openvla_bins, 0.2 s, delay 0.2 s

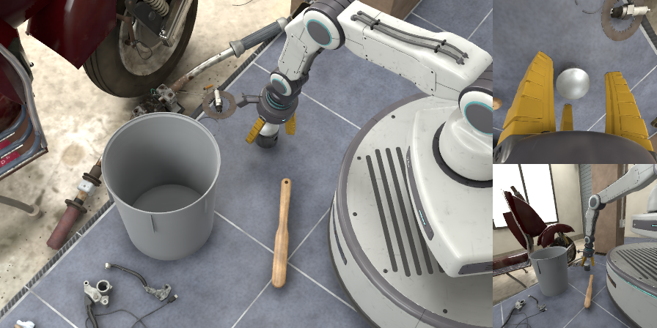R 48 -92 1957, -18 38 91, -29 -90 32, 87. Camera 1687, 1 -51 -86

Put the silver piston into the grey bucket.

128 128 128 128 128 128 119
